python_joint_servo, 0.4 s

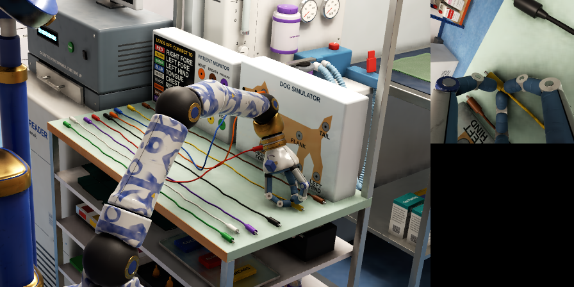R joints -23 36 -10 76 -25 76 -73, 587 29 4, 4 -51 -86, -8 86 -51, 11, tips 0 -17 130, 10 6 131, -11 5 131. Torso joints 369. Base. Camera -536 -1068 842, 57 72 -40, 80 -60 5
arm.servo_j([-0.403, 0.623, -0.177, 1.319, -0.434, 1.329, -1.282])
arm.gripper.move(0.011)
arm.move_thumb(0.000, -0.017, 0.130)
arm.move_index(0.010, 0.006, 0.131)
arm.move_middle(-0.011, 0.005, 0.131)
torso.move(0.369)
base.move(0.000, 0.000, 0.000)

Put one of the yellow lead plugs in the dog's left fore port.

arm.servo_j([-0.402, 0.620, -0.175, 1.311, -0.431, 1.339, -1.289])
arm.gripper.move(0.007)
arm.move_thumb(0.000, -0.015, 0.130)
arm.move_index(0.008, 0.005, 0.130)
arm.move_middle(-0.008, 0.005, 0.129)
